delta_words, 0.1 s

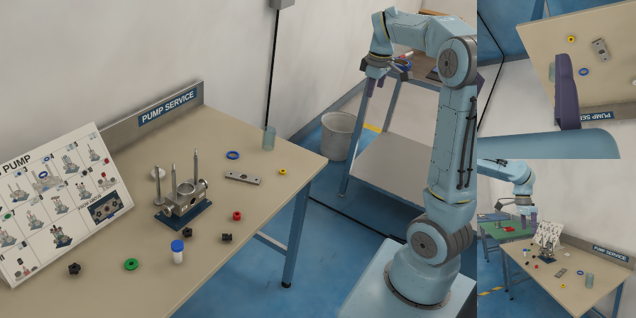R 408 553 1102, 0 100 0, -60 0 -80, 72. Base. Camera 1752, 3 59 80, 100 -5 0

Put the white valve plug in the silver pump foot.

R right 2 up 1 near 1 tipaway 0 B502500503
